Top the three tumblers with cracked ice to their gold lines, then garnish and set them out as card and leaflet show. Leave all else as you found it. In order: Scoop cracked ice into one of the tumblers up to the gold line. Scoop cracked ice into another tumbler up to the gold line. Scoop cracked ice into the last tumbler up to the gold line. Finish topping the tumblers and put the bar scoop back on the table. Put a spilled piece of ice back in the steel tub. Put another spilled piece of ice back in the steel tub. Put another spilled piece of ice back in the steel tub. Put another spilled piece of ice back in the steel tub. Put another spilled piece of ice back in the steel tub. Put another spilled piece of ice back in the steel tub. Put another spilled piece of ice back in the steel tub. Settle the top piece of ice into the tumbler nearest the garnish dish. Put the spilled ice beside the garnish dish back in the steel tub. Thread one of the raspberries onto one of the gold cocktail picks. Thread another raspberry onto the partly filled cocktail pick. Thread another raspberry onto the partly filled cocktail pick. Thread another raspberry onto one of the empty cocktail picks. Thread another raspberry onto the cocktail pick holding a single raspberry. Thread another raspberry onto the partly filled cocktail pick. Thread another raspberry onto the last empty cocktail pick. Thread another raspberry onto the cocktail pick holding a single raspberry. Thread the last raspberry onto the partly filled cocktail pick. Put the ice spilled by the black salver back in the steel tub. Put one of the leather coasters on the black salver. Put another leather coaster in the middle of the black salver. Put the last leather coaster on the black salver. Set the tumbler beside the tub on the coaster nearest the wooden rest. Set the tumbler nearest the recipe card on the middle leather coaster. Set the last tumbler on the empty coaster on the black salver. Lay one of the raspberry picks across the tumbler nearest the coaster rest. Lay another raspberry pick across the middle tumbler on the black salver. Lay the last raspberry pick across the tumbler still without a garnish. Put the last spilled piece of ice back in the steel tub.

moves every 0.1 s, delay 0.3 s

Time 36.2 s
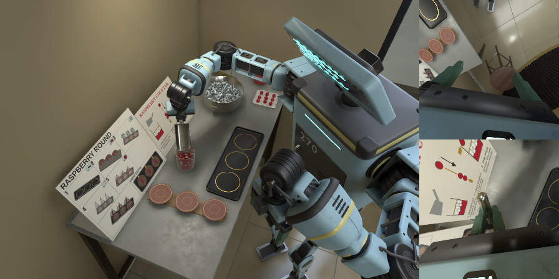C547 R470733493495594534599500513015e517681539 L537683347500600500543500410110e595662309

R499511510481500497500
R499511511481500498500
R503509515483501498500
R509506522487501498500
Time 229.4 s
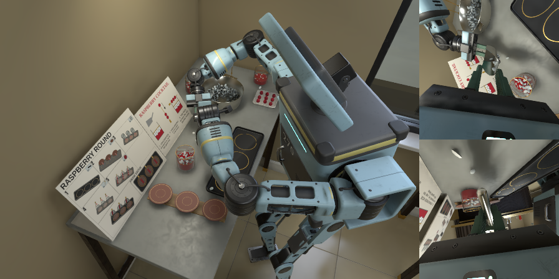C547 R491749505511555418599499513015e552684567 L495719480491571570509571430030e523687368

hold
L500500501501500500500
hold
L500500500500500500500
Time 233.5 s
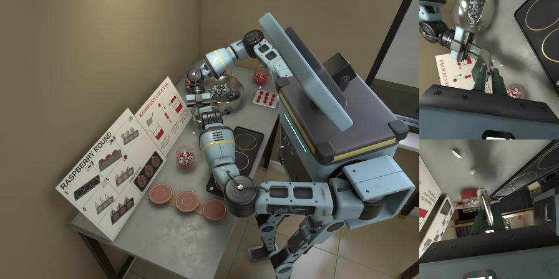C547 R491749505511555418599499513015e552684567 L498728485491571570529569434014e524692372

hold
hold
hold
hold
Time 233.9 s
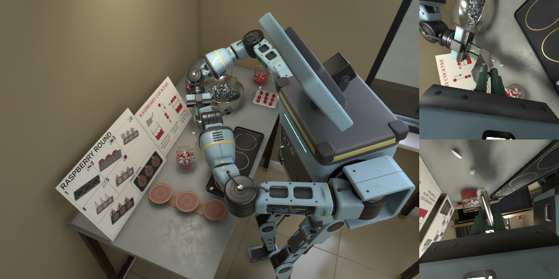C547 R491749505511555418599499513015e552684567 L498728485491571570529569434010e524692372

L501498498
L501496496
L501493494
L501492493
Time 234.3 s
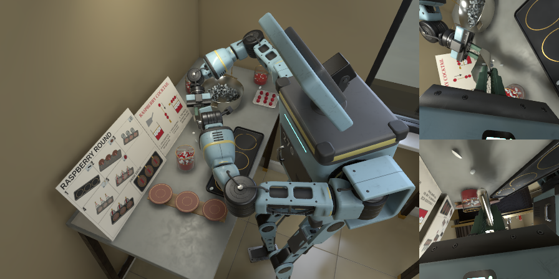C547 R491749505511555418599499513015e552684567 L498728485491571570530569434010e524692372

L500491493500501501500
L499491495500502502500
L496488501499505505500
L492488507499509508500
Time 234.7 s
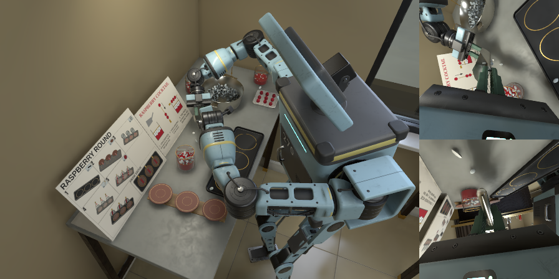C547 R491749505511555417599499513015e552684567 L498726483491571570529569434008e523691369

L492492512499509508500
L493498514499507507500
L495505515e502499517
L497512515500501501500e502503516
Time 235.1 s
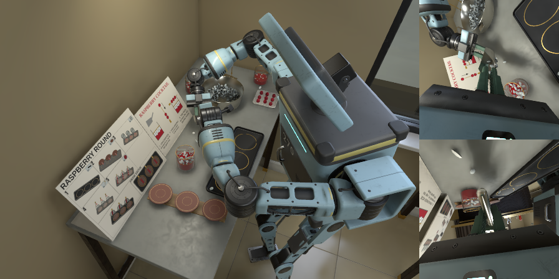C547 R491749505511555418599499513015e552684567 L496721482491570570519571432006e523688370

L498513513
L499510509
L499504505
hold
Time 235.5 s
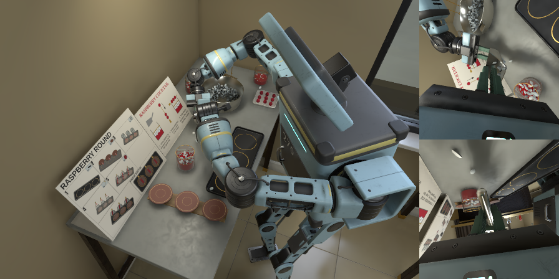C547 R491749505511555418599499513015e552684567 L494722488491571570510571430006e524688377

hold
hold
hold
hold
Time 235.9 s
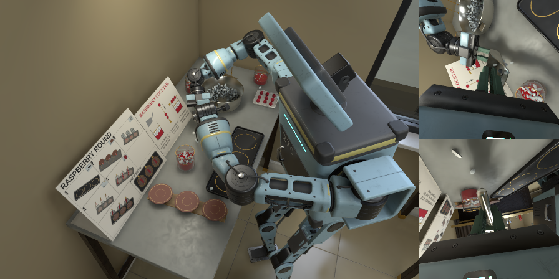C547 R491749505511555418599499513015e552685567 L493725492491571570510571430006e524690380

L500500500500500500516
hold
hold
hold
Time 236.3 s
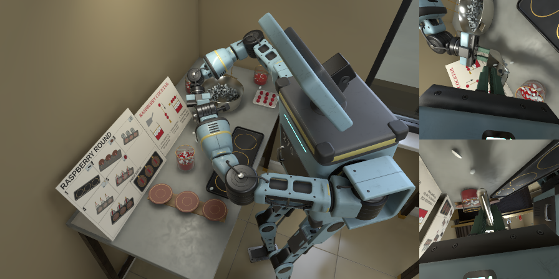C547 R491749505511555418599499513015e552685567 L493725491491571570510571430006e524690380

hold
hold
hold
hold
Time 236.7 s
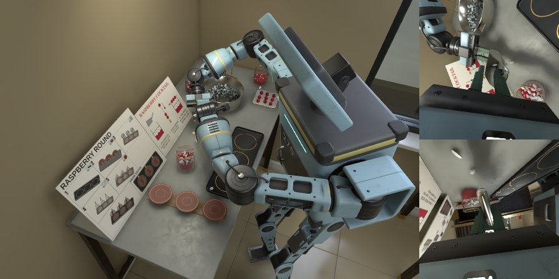C547 R491749505511555418599499513015e552685567 L493725491491571570510571430022e524690380

L501498498
L501495496
L501490491
L501484486
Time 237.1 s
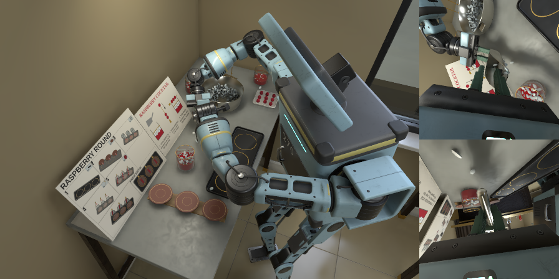C547 R491749505511555418599499513015e552685567 L493725492491571570510571430022e524690380

L502481483
L502482485
L501487490
L501495496
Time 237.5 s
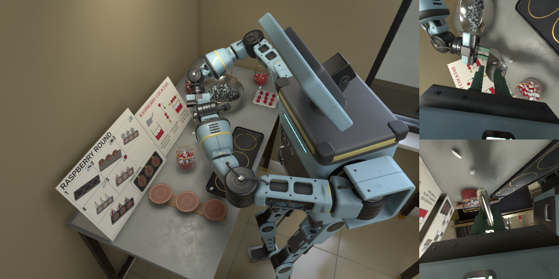C547 R491749505511555417599499513015e552685567 L494721488491571570510571430022e524688376

L501499499
hold
hold
hold
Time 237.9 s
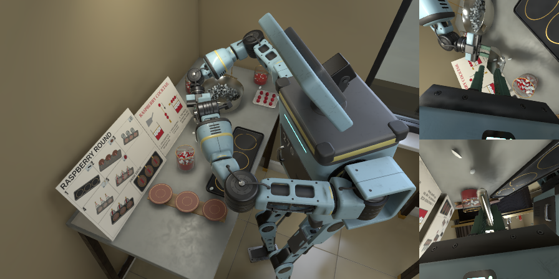C547 R491749505511555418599499513015e552685567 L495715483491570570510571430022e523685371

hold
hold
hold
hold
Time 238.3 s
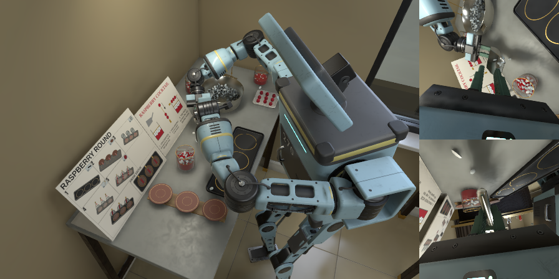C547 R491749505511555418599499513015e552685567 L495715483491571570510571430022e523685371

hold
hold
hold
hold
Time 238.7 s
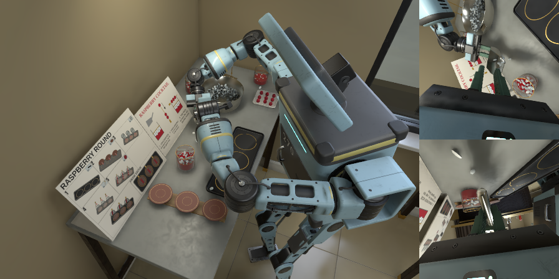C547 R491749505511555418599499513015e552685567 L495715483491571570510571430022e523685371

hold
L498505497500502503506
L496510493499505505508
L494515490499507507500e500506491
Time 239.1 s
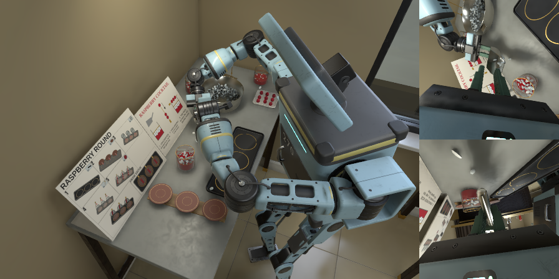C547 R491749505511555418599499513015e552685567 L495715483491571570510571430022e523685371

L493518490499508508500
L495518498499506506500
L497516507500503503500
L498515513
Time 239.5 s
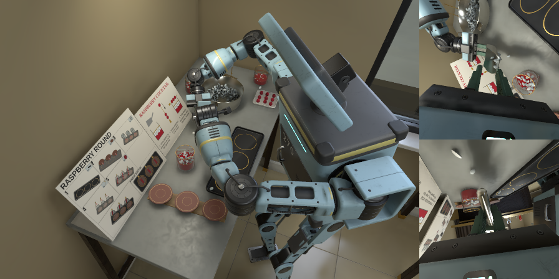C547 R491749505511555418599499513015e552685567 L493719480491571570500571429030e523687369

L499514513
L499511510
L499507508
L499503504
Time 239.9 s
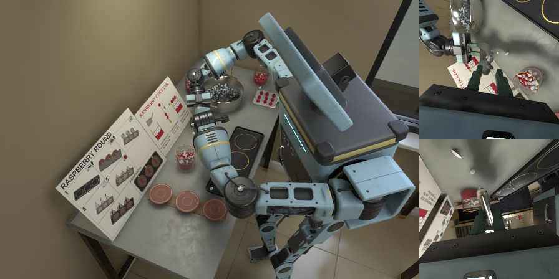C547 R491749505511555418599499513015e552685567 L491727482491570571492570429030e523692371

hold
L500500500
L500500500500500500496
hold
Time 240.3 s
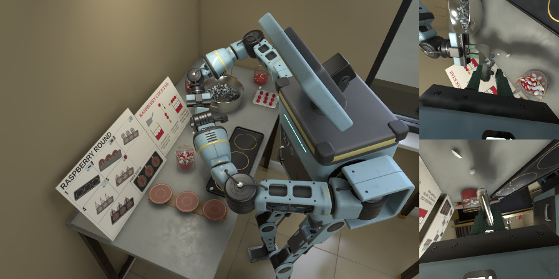C547 R491749505511555418599499513015e552685567 L491730486491570570492570429030e524694375

L500500500500500500496
hold
L500500500500500500496
hold
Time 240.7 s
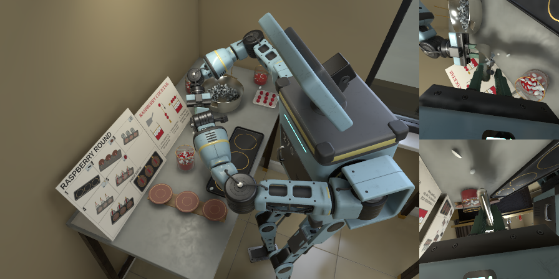C547 R491749505511555418599499513015e552685567 L491730486491570570492570429026e524694375

L500500500500500500496
hold
L501500500500500500496
hold
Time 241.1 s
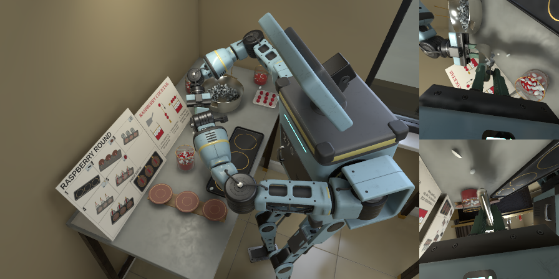C547 R491749505511555418599499513015e552685567 L491730486491570570492570429019e524694375

L500500500500500500497
hold
hold
hold
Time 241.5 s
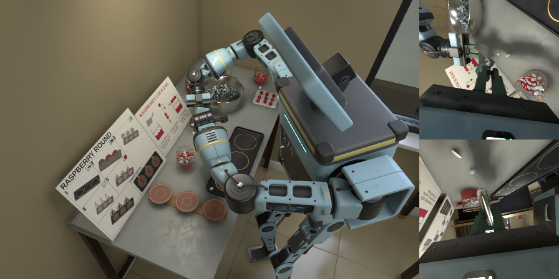C547 R491749505511555417599499513015e552685567 L491730486491570570492570429012e524694375

hold
hold
hold
hold
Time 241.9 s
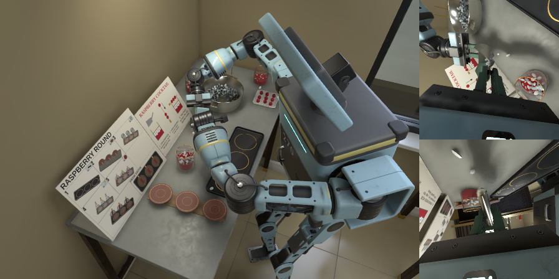C547 R491749505511555417599499513015e552685567 L491730486491571570492570429011e524694375

L500498499
L501496497
L501493494
L501492492
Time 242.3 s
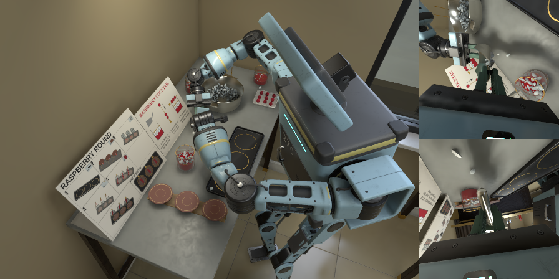C547 R491749505511555417599499513015e552685567 L491730486491571570492570429011e524694375

L501491491
L501491491
L501491493
L502491495500499498500
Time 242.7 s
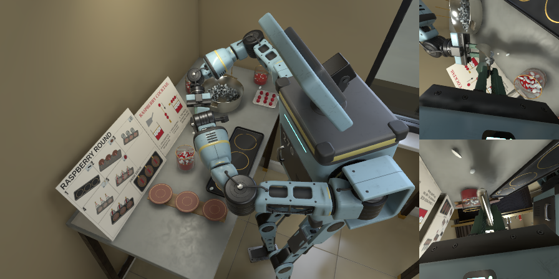C547 R491749505511555417599499513015e552685567 L491728484491570570492570429011e524693373

L504489502501496495500e499490500
L505488509501493493500e499489506
L505491513501492493500
L504497515501493494500
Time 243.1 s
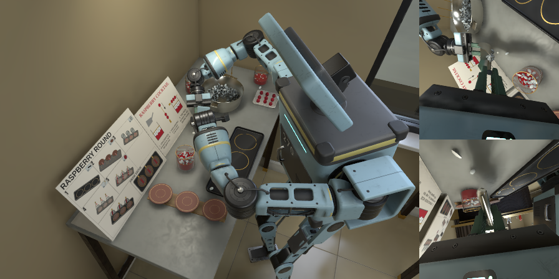C547 R491749505511555418599499513015e552685567 L492724480491571570493570429011e523691369

L501504517500496496500
L499512516
L499513513
L499510509
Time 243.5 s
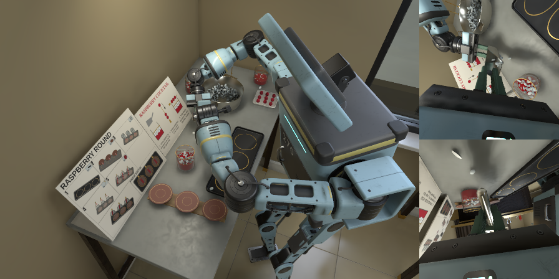C547 R491749505511555418599499513015e552685567 L494720485491570570508571430011e523687373

L499505504
L500502501
hold
hold
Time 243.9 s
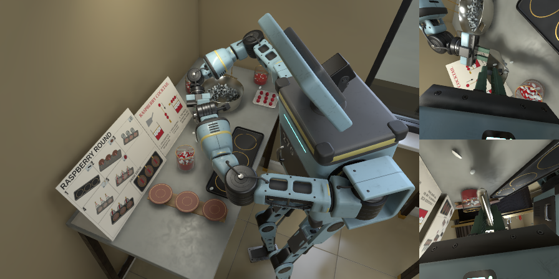C547 R491749505511555418599499513015e552685567 L493724491491571570510571430011e524690380

hold
hold
L500500500500500500511
hold
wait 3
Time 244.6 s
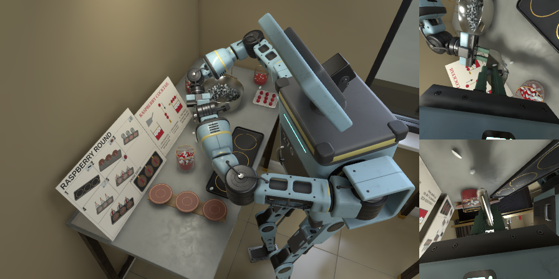C547 R491749505511555418599499513015e552685567 L493725491491571570510571430014e524690380

hold
hold
L500499500500500500503
hold
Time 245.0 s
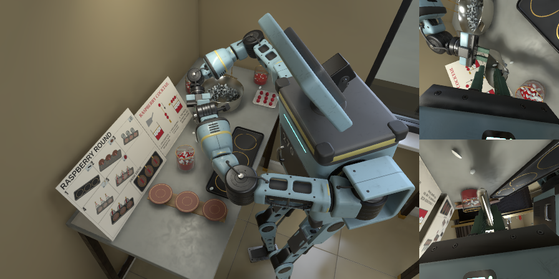C547 R491749505511555418599499513015e552685567 L493725491491571570510571430022e524690380

L500497498
L501494495
L501488489
L502483484
